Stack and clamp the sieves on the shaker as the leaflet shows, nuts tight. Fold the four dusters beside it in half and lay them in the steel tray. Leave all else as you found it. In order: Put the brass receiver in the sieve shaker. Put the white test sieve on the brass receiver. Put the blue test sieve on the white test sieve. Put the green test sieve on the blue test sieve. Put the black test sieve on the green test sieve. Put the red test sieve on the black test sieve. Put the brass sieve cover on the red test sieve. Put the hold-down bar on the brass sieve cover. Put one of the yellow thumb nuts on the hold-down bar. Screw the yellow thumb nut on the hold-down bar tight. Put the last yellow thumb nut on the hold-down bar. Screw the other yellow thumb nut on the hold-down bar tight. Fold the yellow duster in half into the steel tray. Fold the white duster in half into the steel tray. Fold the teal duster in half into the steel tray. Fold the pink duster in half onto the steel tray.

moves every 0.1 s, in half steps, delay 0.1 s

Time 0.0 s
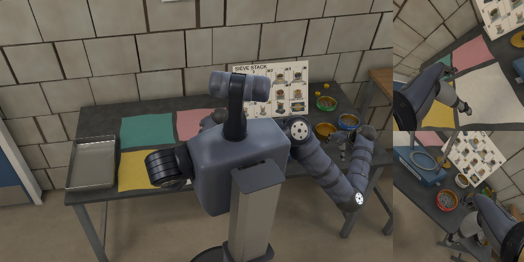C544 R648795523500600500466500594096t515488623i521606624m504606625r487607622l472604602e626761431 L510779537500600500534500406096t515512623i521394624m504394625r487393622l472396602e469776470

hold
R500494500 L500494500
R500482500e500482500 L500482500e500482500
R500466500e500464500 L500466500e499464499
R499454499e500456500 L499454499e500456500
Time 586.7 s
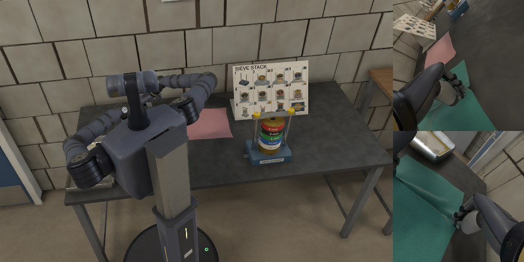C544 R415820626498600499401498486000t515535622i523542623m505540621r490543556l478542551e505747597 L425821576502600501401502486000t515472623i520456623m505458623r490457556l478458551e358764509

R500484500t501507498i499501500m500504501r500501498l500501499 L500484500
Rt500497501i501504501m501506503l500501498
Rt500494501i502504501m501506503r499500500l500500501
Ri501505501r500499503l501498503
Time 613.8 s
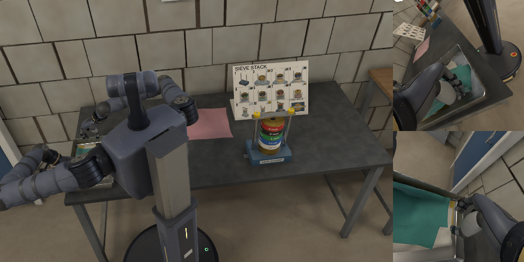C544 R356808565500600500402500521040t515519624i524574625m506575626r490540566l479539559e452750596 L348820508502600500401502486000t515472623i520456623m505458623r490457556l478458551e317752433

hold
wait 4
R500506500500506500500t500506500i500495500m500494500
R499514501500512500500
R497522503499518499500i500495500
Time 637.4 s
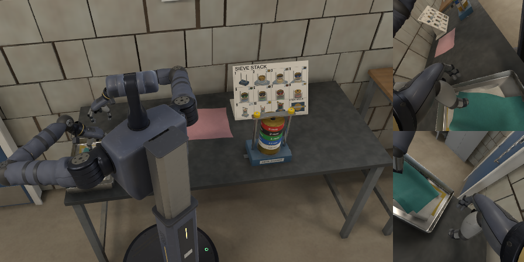C544 R367795588500600500403500476062t515509624i523586625m507585625r490540566l478539560e469742601 L379796538502600500411502454061t515492625i524415625m506415625r490459566l478461559e317747460

R509500534500464500500 L552496558501480501500
R510498532500464500500 L553496560503480500500e519490566
R510498532501464501500 L553498560501480499500e523490568
R510498532501464501500 L552496558500480500500e528496567
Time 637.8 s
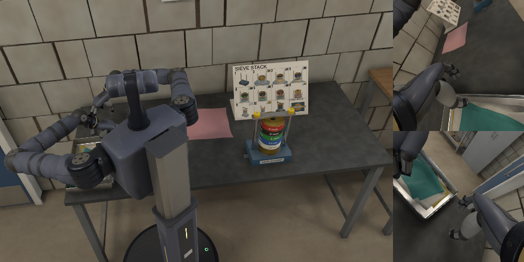C544 R369795595499600500413499451062t515509624i523586625m507585625r490540566l478539560e467744601 L390796552502600501419502441061t515492625i524415625m506415625r490459566l478461559e321745475

R510498532500466500500 L554496557500480500500
R510498532500466500500 L552496558503480500500
R510498532500464500500 L552498558503480500500
R508498530500468500500 L552498558501480501500
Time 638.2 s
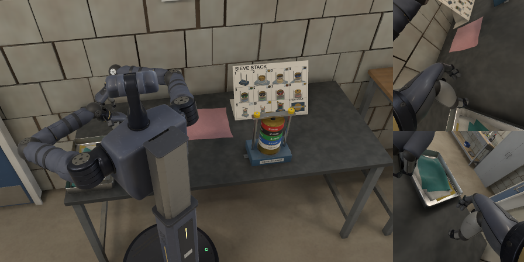C544 R372795602499600499429499429062t515509624i523586625m507585625r490540566l478539560e461745599 L402795565502600501429502429061t515492625i524415625m506415625r490459566l478461559e329746490

R506498524500472500500e469490493 L551496557500480500500
R506498519500480500500 L547496552500482500500
R505498512500486500500 L540498545503484500500
R503498506 L531498534503488500500
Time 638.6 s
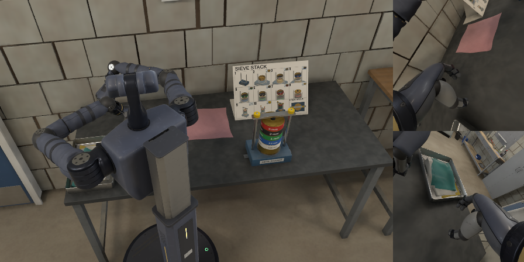C544 R373795607499600498442498419062t515509624i523586625m507585625r490540566l478539560e456744598 L412795576501600501440502420061t515492625i524415625m506415625r490459566l478461559e339746501

R499500501501498499500 L522498521500492500500
R499500499 L511498509
L503500503
hold
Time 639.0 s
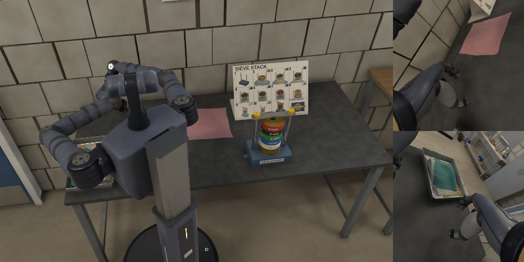C544 R373795607500600499443499418062t515509624i523586625m507585625r490540566l478539560e455744598 L415794580501600501443502418061t515492625i524415625m506415625r490459566l478461559e342746504

hold
hold
B501500495
B503500485
B505500472
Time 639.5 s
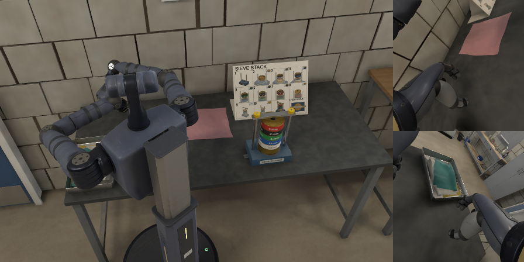C544 R375794608500600499441499419062t515509624i523586625m507585625r490540566l478539560e457744598 L417794580501600501441502419061t515492625i524415625m506415625r490459566l478461559e342746507

R503500503 B506500462
L504500502 B507500453
R504500502 B509500444
B511499437
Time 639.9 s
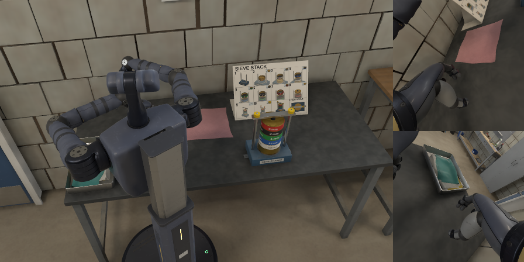C544 R394794620499600499430499428062t515509624i523586625m507585625r490540566l478539560e474744599 L431794586502600501430502428061t515492625i524415625m506415625r490459566l478461559e347746524

B512499431
L501500501 B512499427
B513499424
R501498499 B513499423
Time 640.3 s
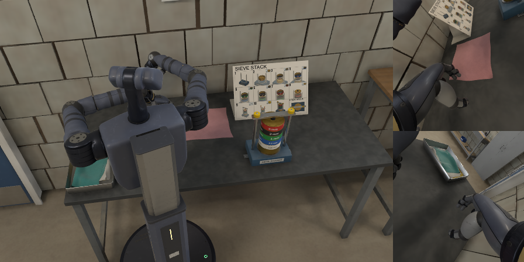C544 R425795634499600499416499445062t515509624i523586625m507585625r490540566l478539560e499744594 L454794592502600501416502446061t515492625i524415625m506415625r490459566l478461559e358746550

B513499423
B513499425
B512499429
B511499435
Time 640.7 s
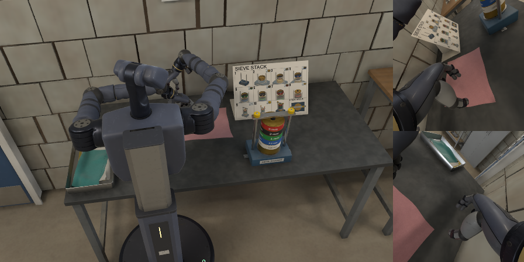C544 R461795639499600499406499466062t515509624i523586625m507585625r490540566l478539560e523744584 L479794592502600500406502466061t515492625i524415625m506415625r490459566l478461559e376746573

B510499441
B509499449
B507499458
R497500500 L497500500 B505500468
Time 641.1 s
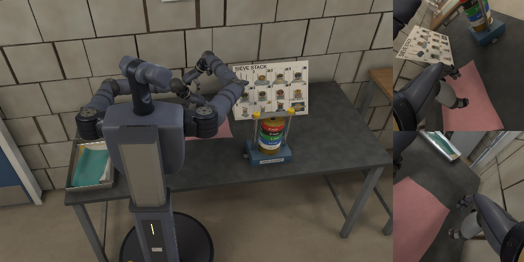C544 R486795638499600499402499482062t515509624i523586625m507585625r490540566l478539560e538744574 L496794589502600500402502482061t515492625i524415625m506415625r490459566l478461559e391746587

B504500478
R496498498 B502500488
R494498500 L496500501
hold
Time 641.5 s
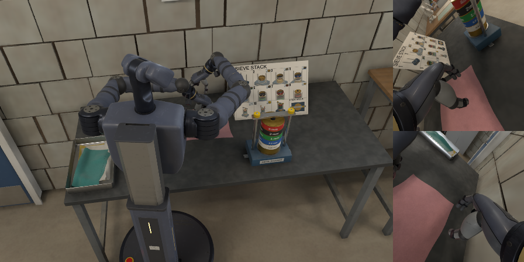C544 R492795637499600500401499486062t515509624i523586625m507585625r490540566l478539560e541744571 L500795588502600500401502486061t515492625i524415625m506415625r490459566l478461559e395746590

hold
R500500500
L503500500
hold
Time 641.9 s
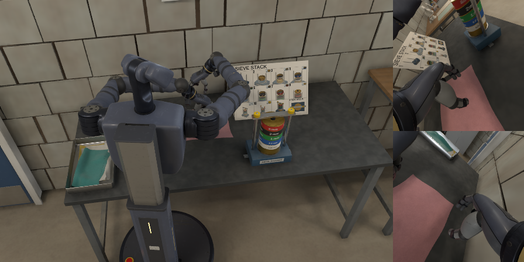C544 R491794637499600500401499486062t515509624i523586625m507585625r490540566l478539560e541744571 L500795588502600500401502486061t515492625i524415625m506415625r490459566l478461559e395746590

R500500500
hold
hold
R514512498500504500500 L504512496500504500500
R529526496500508500500 L507526493500508500500
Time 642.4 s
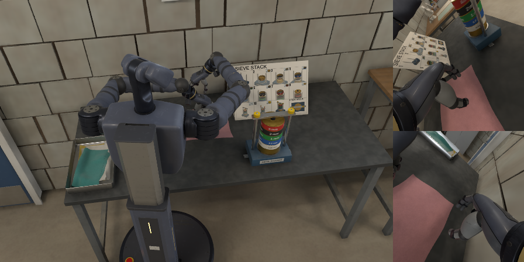C544 R492795637499600500401499486062t515509624i523586625m507585625r490540566l478539560e541744571 L500795588502600500401502487061t515492625i524415625m506415625r490459566l478461559e395746590

R521542497500508500500 L506542495500506500500
R507556499 L503556497
R500566500 L500566500
R499570501 L499570501
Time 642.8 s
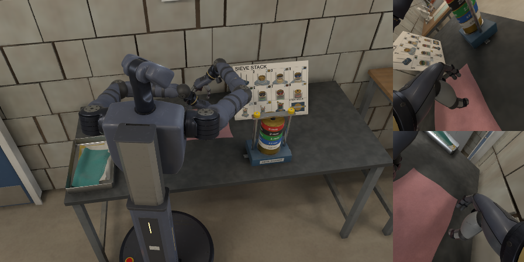C544 R495807637499600500400499491062t515509624i523586625m507585625r490540566l478539560e542750569 L501807587502600500401502490061t515492625i524415625m506415625r490459566l478461559e397753588

R500568500 L499568499
R500562497e484522503 L500562500
R500550500 L500550500
R499536501 L499536499e503512495
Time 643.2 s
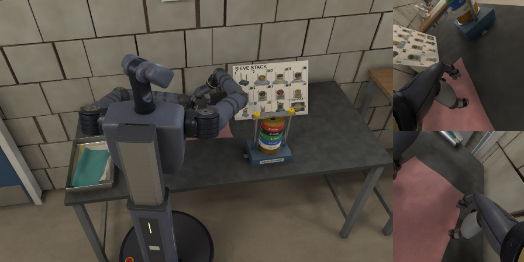C544 R495821637499600499400499491062t515509624i523586625m507585625r490540566l478539560e538756569 L501821587502600500400502490061t515492625i524415625m506415625r490459566l478461559e397761585

R500526500 L499526499
R501520499 L500518500
R499516499 L500516500
R500510500 L500512500
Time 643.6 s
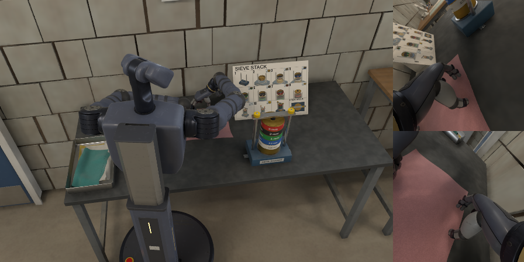C544 R495826637499600500400499491062t515509624i523586625m507585625r490540566l478539560e536758569 L501826587502600500401502490061t515492625i524415625m506415625r490459566l478461559e398762585

R500506500 L500508500
R500506500 L500504500
hold
R500504500
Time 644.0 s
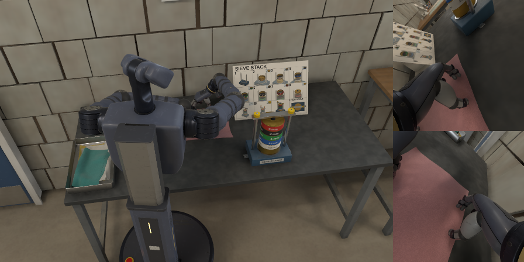C544 R495826637499600500400499491062t515508624i523586625m507585625r490540566l478539560e536758570 L502826587502600500401502490062t515492625i524415625m506415625r490459566l478461559e398763584

hold
Rm500501501
Lt500499499
Rt499500501m499501501
Rt500505500i500496500m499496500 Lt500496500i500504500m500504500
Rt500506500i500495500m500495500 L499504501t500494500i500505500m500505500
Rt500504500i500495500 Li500505500
Rt500505500i500495500m500495500 Li500505500m500505500
